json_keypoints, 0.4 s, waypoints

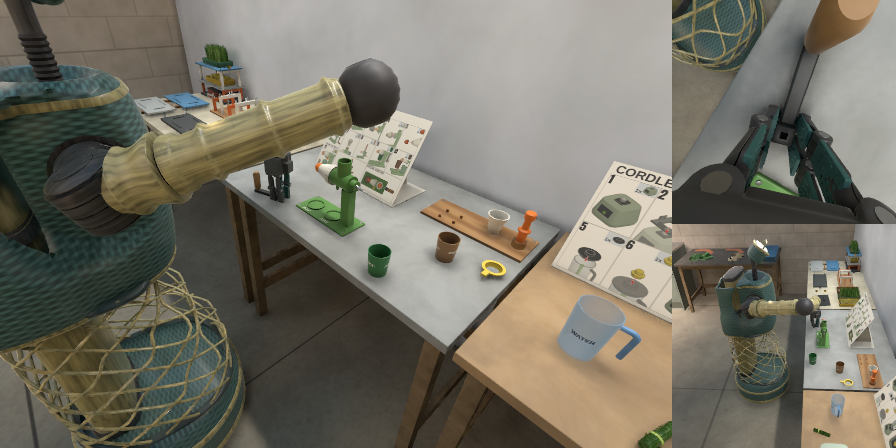R 536 20 18, 0 1 -100, 88 48 0, 24. Base. Camera 116 -908 586, 48 67 -56, 83 -56 3
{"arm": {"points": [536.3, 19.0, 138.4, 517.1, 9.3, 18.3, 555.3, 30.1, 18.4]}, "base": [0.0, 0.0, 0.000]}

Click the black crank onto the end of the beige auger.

{"arm": {"points": [537.3, 17.5, 148.4, 528.9, 13.8, 28.3, 546.8, 23.3, 28.5]}, "base": [0.1, 0.0, 0.000]}
